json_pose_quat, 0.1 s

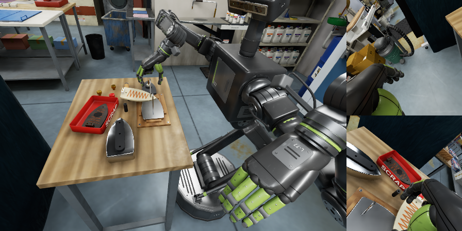R 398 -79 1018, 0 2 -100, 100 -3 0, 60, tips 15 9 124, 24 84 125, 6 84 125, -10 40 66, -21 39 60. L 270 480 1099, 1 0 -100, -97 -26 -1, 96, tips 15 12 123, 21 -106 124, 4 -106 125, -13 -107 122, -28 -104 102. Base. Camera 462 596 1406, -20 -73 -65, -98 20 6
{"right": {"position": [0.398, -0.079, 1.018], "rotation": [0.005, -0.718, -0.696, -0.006], "gripper": 0.060, "thumb": [0.015, 0.009, 0.124], "index": [0.024, 0.084, 0.125], "middle": [0.006, 0.084, 0.125], "ring": [-0.010, 0.040, 0.066], "little": [-0.021, 0.039, 0.060]}, "left": {"position": [0.270, 0.480, 1.099], "rotation": [0.003, -0.793, 0.609, -0.003], "gripper": 0.096, "thumb": [0.015, 0.012, 0.123], "index": [0.021, -0.106, 0.124], "middle": [0.004, -0.106, 0.125], "ring": [-0.013, -0.107, 0.122], "little": [-0.028, -0.104, 0.102]}, "base": [0.000, 0.000, 0.000]}

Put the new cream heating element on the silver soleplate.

{"right": {"position": [0.404, -0.086, 1.019], "rotation": [0.001, -0.765, -0.644, -0.012], "gripper": 0.083, "thumb": [0.015, -0.005, 0.124], "index": [0.024, 0.098, 0.125], "middle": [0.006, 0.099, 0.125], "little": [-0.021, 0.039, 0.059]}}
